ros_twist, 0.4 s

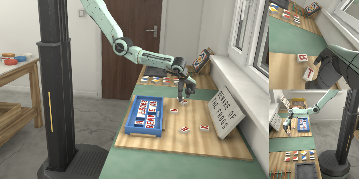R 706 -28 58, 1 2 -100, 57 82 2, 40, tips 19 15 149, 20 96 150, 8 53 89, -13 48 80. Base. Camera 599 -1521 614, -13 93 -33, 99 15 3

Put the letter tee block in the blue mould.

twist: {linear: {x: 0.003, y: 0.004, z: -0.003}, angular: {x: 0.00, y: 0.00, z: 0.00}}
gripper: {position: 0.040}
thumb: {thumb_x: 0.000, thumb_y: 0.000, thumb_z: 0.000}
index: {index_x: 0.000, index_y: 0.000, index_z: 0.000}
middle: {middle_x: 0.000, middle_y: 0.000, middle_z: 0.000}
ring: {ring_x: 0.000, ring_y: 0.000, ring_z: 0.000}
cmd_vel: {linear: {x: 0.000, y: 0.000}, angular: {z: 0.000}}
